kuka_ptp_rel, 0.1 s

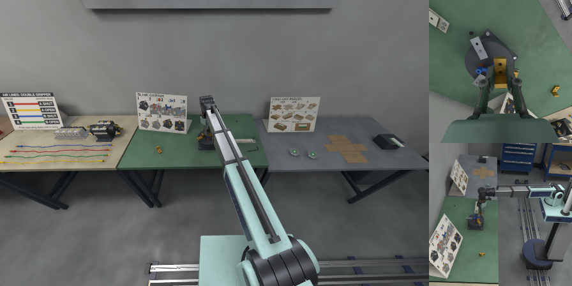R joints -16 95 139 139 0 -95 -27, 757 204 162, 0 0 -100, -69 73 0, 22. Torso joints 691. Base. Head -1 47. Camera 35 169 821, 68 -1 -73, -2 -100 0

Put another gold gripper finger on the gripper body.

PTP_REL {A1 0.84, A2 -1.08, A3 0.5, A4 0.5, A5 0.16, A6 1.07, A7 -4.19}
GRIP(12.7)
